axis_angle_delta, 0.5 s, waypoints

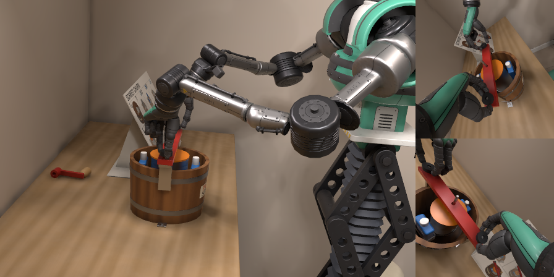R 503 -123 212, -1 -1 -100, 94 35 -1, 29, tips 16 25 125, 25 69 126, 6 69 126, -10 43 56, -22 42 51. L 506 124 211, 0 0 -100, -30 96 1, 29, tips 14 -25 124, 23 -70 125, 6 -69 125, -10 -43 56, -22 -42 51. Base. Camera 396 1422 645, 1 -96 -29, -100 -3 8

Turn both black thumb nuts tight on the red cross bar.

right position: 0.1 -0.1 -0.1; rotation: 0.01 0.01 1.00 63.4; gripper: 3.7; thumb: 0.0 -0.3 0.0; index: -0.1 0.5 -0.1; middle: 0.0 0.3 0.0; ring: 0.0 -0.2 0.8; little: 0.1 -0.2 0.6
left position: -0.2 -0.1 -0.2; rotation: 0.00 0.00 1.00 63.2; gripper: 3.5; thumb: 0.1 0.4 0.0; index: 0.0 -0.1 0.0; middle: 0.1 -0.3 0.0; ring: 0.0 0.3 0.8; little: 0.1 0.3 0.6
base: 0.0 0.0 0.0
